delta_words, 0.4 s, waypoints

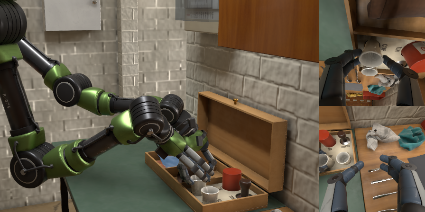R 112 414 1024, 70 71 4, 21 -16 -96, 36, tips 0 -27 145, 12 26 147, -12 26 146. L 121 514 1217, 11 95 -29, 93 1 37, 43, tips 0 30 145, 12 -30 146, -12 -30 146. Base. Camera 586, 0 23 97, 100 0 0

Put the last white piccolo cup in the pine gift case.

R right 0t500500500i500500500m500500500 L left 1 down 9 away 1 close 14t500488498i500511498m500511498 B500500500
